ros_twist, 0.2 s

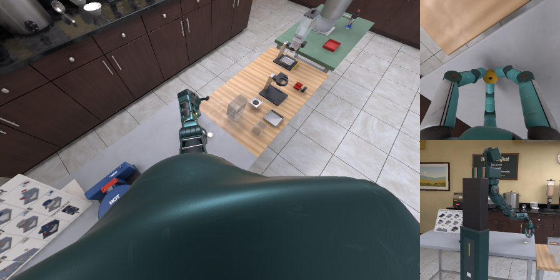R 647 -86 33, 0 0 -100, -85 52 0, 20, tips 0 -17 151, 16 9 152, -17 10 151. Base. Camera 89 -18 795, 41 -13 -90, -30 -95 0

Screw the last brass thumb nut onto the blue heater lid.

twist: {linear: {x: 0.000, y: 0.000, z: 0.071}, angular: {x: 0.00, y: 0.00, z: 0.00}}
gripper: {position: 0.023}
thumb: {thumb_x: 0.000, thumb_y: 0.000, thumb_z: 0.000}
index: {index_x: 0.000, index_y: 0.000, index_z: 0.000}
middle: {middle_x: 0.000, middle_y: 0.000, middle_z: 0.000}
cmd_vel: {linear: {x: 0.000, y: 0.000}, angular: {z: 0.00}}
